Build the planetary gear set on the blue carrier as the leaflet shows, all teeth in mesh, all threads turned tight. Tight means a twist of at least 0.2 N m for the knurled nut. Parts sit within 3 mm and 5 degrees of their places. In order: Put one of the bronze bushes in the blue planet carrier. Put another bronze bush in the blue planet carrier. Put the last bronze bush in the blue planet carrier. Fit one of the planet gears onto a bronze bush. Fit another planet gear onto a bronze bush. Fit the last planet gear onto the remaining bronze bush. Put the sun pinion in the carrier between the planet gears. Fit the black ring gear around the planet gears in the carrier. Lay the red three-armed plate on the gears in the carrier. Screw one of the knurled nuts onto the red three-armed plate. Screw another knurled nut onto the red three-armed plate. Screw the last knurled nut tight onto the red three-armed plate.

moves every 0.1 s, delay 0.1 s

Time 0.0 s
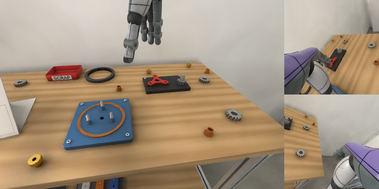C536 R598534293500600500543500590096t515488623i521606624m504606625r487607622e618523212 L503518315500600500457500410096t515512623i521394624m504394625r487393622e425502308 E526536

hold
B501499504
B503498514
B507495528
B511493541
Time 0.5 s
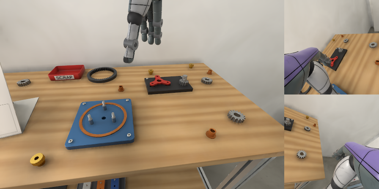C536 R598534293500600500543500590096t515488623i521606624m504606625r487607622e619523213 L503518315500600500457500410096t515512623i521394624m504394625r487393622e425502308 E526536

B514491553
B516490562
B518489570
B520488575
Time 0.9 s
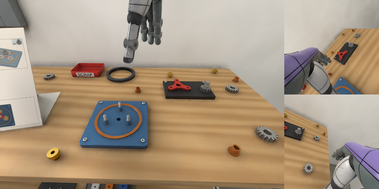C536 R598534293500600500543500590096t515488623i521606624m504606625r487607622e619523213 L503518315500600500457500410096t515512623i521394624m504394625r487393622e425502308 E526536

B520488577
B520488575
B519489571
B517490565
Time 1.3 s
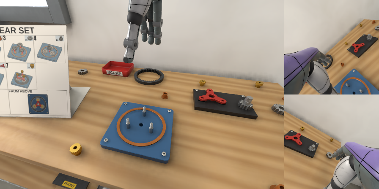C536 R598535293500600500543500590096t515488623i521606624m504606625r487607622e618523212 L503518315500600500457500410096t515512623i521394624m504394625r487393622e425502308 E526536

B514491557
B511493545
B509494534
B505497520
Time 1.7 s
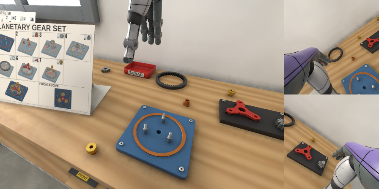C536 R598534293500600500543500590096t515488623i521606624m504606625r487607622e618523212 L503518315500600500457500410096t515512623i521394624m504394625r487393622e425502308 E526536

hold
hold
hold
hold
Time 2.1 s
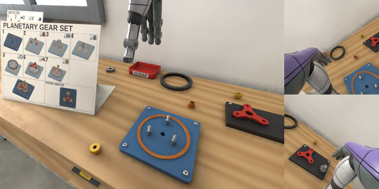C536 R598534293500600500543500590096t515488623i521606624m504606625r487607622e619523212 L503518315500600500457500410096t515512623i521394624m504394625r487393622e425502308 E526536

hold
hold
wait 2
Li501500500r500505501
Lm501500500r500528499
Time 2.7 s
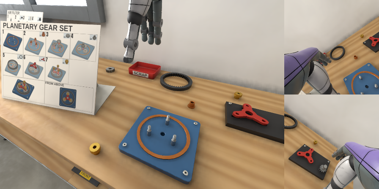C536 R598534293500600500543500590096t515488623i521606624m504606625r487607622e618523212 L503518315500600500457500410096t515512623i521394624m504394625r488394622e425502308 E526536

Li502500500m502500500r501560478
Lr502557452
Lr505531452
Lr501506469
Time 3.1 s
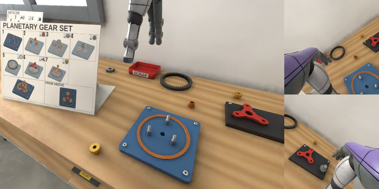C536 R598534293500600500543500590096t515488623i521606624m504606625r487607622e618523212 L503518315500600500457500410096t515512623i523395624m506394625r490458586e425502308 E526536

Lr500500490
Lr500500495
hold
Ri501500500r500495501
Rm501500500r500472499
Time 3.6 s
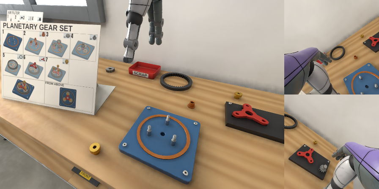C536 R598534293500600500543500590096t515488623i521606624m504606625r487606622e618523212 L503518315500600500457500410096t515512623i523394624m506394625r490460566e425502308 E526536

Ri502500500m502500500r501440477
Rr502443452
Rr506470453
Rr502494470
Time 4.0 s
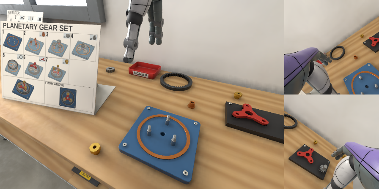C536 R598534293500600500543500590096t515488623i523605624m506606625r490540578e618523212 L503518315500600500457500410096t515512623i523394624m506394625r490460566e425502308 E526536

hold
Rr500500495
hold
R498501500500500501500
R496503500500499503500
